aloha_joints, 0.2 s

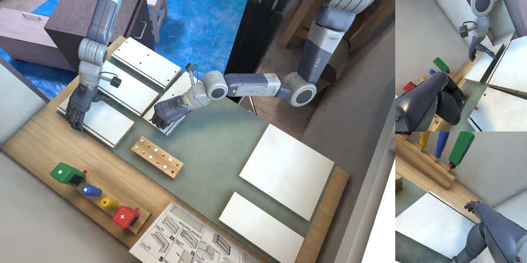R joints 48 65 -98 62 55 -35 29, 636 -282 62, 4 5 -100, 100 0 4, 96, tips 15 -26 115, 21 121 114, 4 122 115, -12 122 112, -29 118 91. L joints 17 27 -63 86 7 -42 19, 534 -63 111, 31 -21 -93, -77 52 -37, 0, tips 21 -44 80, 18 -47 124, 6 -43 74, -10 -40 66, -22 -38 60. Torso joints 681. Base. Camera 749 179 840, -33 -14 -93, -56 83 7
[0.291, 0.467, -1.099, 1.505, 0.118, -0.731, 0.339, 0.00, 0.021, -0.044, 0.080, 0.018, -0.047, 0.124, 0.006, -0.043, 0.074, -0.010, -0.040, 0.066, -0.022, -0.038, 0.060, 0.841, 1.130, -1.702, 1.077, 0.956, -0.605, 0.511, 1.00, 0.015, -0.026, 0.115, 0.021, 0.121, 0.114, 0.004, 0.122, 0.115, -0.012, 0.122, 0.112, -0.029, 0.118, 0.091, 0.681, 0.000, 0.000, 0.000]

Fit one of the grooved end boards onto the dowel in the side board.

[0.292, 0.466, -1.099, 1.505, 0.117, -0.730, 0.339, 0.00, 0.021, -0.044, 0.080, 0.018, -0.047, 0.124, 0.006, -0.043, 0.075, -0.010, -0.040, 0.066, -0.022, -0.038, 0.060, 0.830, 1.101, -1.706, 1.042, 0.943, -0.575, 0.501, 1.00, 0.015, -0.028, 0.113, 0.021, 0.121, 0.114, 0.004, 0.122, 0.115, -0.013, 0.122, 0.112, -0.029, 0.119, 0.090, 0.681, 0.000, 0.000, 0.000]
